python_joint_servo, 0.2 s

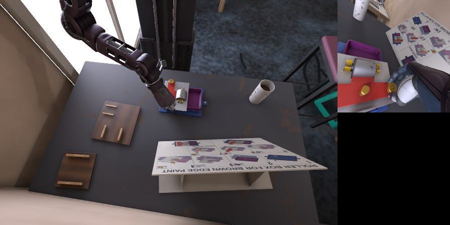R joints 6 25 -71 102 -2 -46 27, 252 51 57, -1 1 -100, 64 77 0, 15, tips 5 25 103, 21 50 105, 6 55 105, -9 36 47, -18 36 42. Torso joints 903. Base. Camera 575 107 694, -41 -7 -91, -14 99 -1
arm.servo_j([0.100, 0.433, -1.235, 1.782, -0.033, -0.805, 0.472])
arm.gripper.move(0.015)
arm.move_thumb(0.005, 0.025, 0.103)
arm.move_index(0.021, 0.050, 0.105)
arm.move_middle(0.006, 0.055, 0.105)
arm.move_ring(-0.009, 0.036, 0.047)
arm.move_little(-0.018, 0.036, 0.042)
torso.move(0.903)
base.move(0.000, 0.000, 0.000)

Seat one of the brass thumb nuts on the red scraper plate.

arm.servo_j([0.042, 0.407, -1.192, 1.788, -0.148, -0.848, 0.578])
arm.gripper.move(0.001)
arm.move_thumb(0.022, 0.054, 0.090)
arm.move_index(0.018, 0.039, 0.100)
arm.move_middle(0.004, 0.040, 0.098)
arm.move_ring(-0.009, 0.035, 0.047)
arm.move_little(-0.018, 0.035, 0.043)
